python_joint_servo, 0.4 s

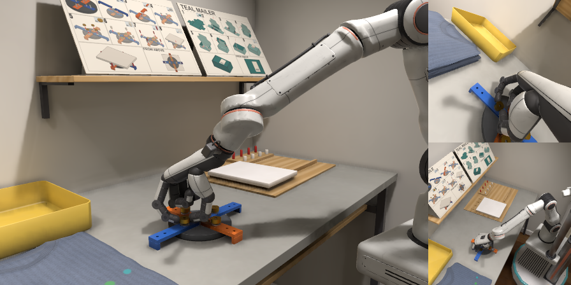R joints -61 18 106 -51 37 58, 414 524 26, 0 0 -100, 90 43 0, 0, tips 11 50 153, 39 81 156, 9 63 98, -14 59 88, -30 57 79. Torso joints 368. Base. Camera -263 913 358, 81 -56 -18, -57 -82 0
arm.servo_j([-1.070, 0.306, 1.854, -0.890, 0.639, 1.009])
arm.gripper.move(0.000)
arm.move_thumb(0.011, 0.050, 0.153)
arm.move_index(0.039, 0.081, 0.156)
arm.move_middle(0.009, 0.063, 0.098)
arm.move_ring(-0.014, 0.059, 0.088)
arm.move_little(-0.030, 0.057, 0.079)
torso.move(0.368)
base.move(0.000, 0.000, 0.000)

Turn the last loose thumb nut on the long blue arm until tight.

arm.servo_j([-1.070, 0.307, 1.856, -0.891, 0.638, 1.011])
arm.move_thumb(0.018, 0.053, 0.153)
arm.move_index(0.034, 0.077, 0.154)
arm.move_ring(-0.014, 0.059, 0.087)
